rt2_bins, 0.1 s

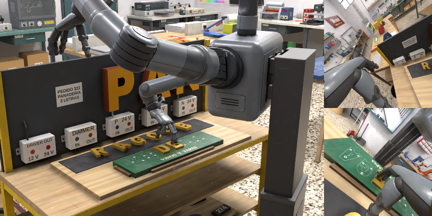R 481 -259 62, -3 9 -100, -94 33 6, 95, tips 17 -8 123, 29 103 124, 6 103 122, -13 40 66. L 530 277 542, 0 0 -100, -100 0 0, 96, tips 17 13 122, 29 -106 123, 6 -107 125, -18 -107 121. Camera -373 1340 793, 46 -84 -31, -88 -48 -1

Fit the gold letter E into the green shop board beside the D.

0 127 127 128 134 126 129 15 128 128 128 128 127 128 128 128 128 128 128 128 128 128 128 128 128 128 0 128 128 128 128 128 128 128 128 128 128 128 128
